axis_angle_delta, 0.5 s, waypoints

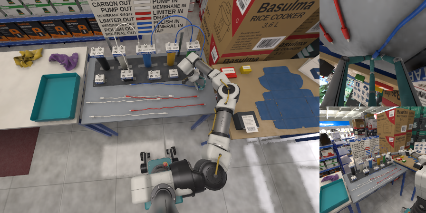R 634 -445 770, -24 -59 -77, 93 -38 1, 0, tips 0 -8 197, 3 2 196, -7 2 197. Base. Camera 159 -15 1736, 35 -5 -93, -16 -99 0

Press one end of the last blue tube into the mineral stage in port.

position: 0.0 -0.1 -0.1; rotation: -0.50 0.75 -0.43 0.1; gripper: 4.0; thumb: 0.0 -1.5 0.2; index: 2.7 1.4 0.6; middle: -1.2 0.9 0.2
base: 0.0 0.0 0.0
